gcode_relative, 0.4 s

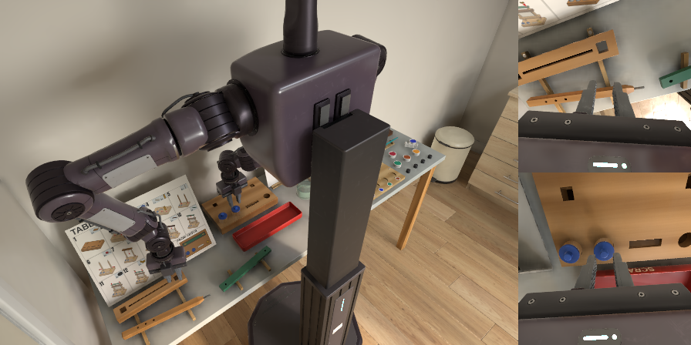R 361 66 862, 0 0 -100, -1 -100 0, 24. L 189 401 876, 0 0 -100, -38 -92 0, 24. Base. Camera -462 451 1797, 64 -40 -66, -57 -82 -7

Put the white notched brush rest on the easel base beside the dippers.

T1 G91 G1 X-0.8 Y-0.2 Z10.9
T2 G91 G1 X-0.3 Y-0.2 Z0.1
